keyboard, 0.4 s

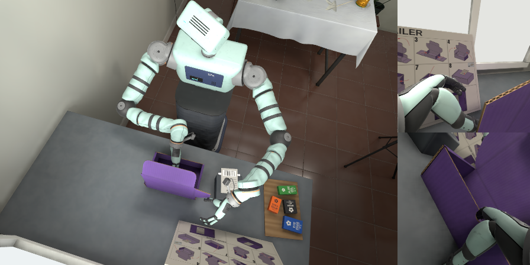R -59 1052 345, -16 99 -4, -4 -4 -100, 81, tips 12 -11 103, 18 89 104, 3 90 105. L 75 930 113, -75 65 15, 20 0 98, 62, tips 13 -2 105, 18 -76 105, 4 -76 105. Base. Camera 1863, 5 90 44, 100 -6 0

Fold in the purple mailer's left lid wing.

R> thumb 2 0 -1 index 1 -3 0 L> a2 r1 x1
